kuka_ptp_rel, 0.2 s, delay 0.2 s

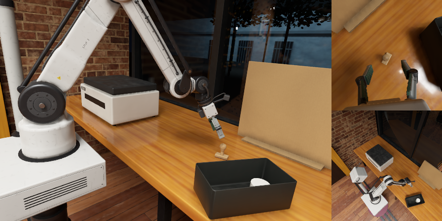R joints 17 34 145 -9 64 -160, 684 -239 138, 38 -27 -89, -57 -82 0, 82. Torso joints 311. Base. Camera -112 -776 519, 63 72 -30, 76 -64 5

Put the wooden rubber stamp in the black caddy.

PTP_REL {A1 0.16, A2 2.72, A3 1.57, A4 -0.02, A5 -0.04, A6 -0.16}
GRIP(78.3)
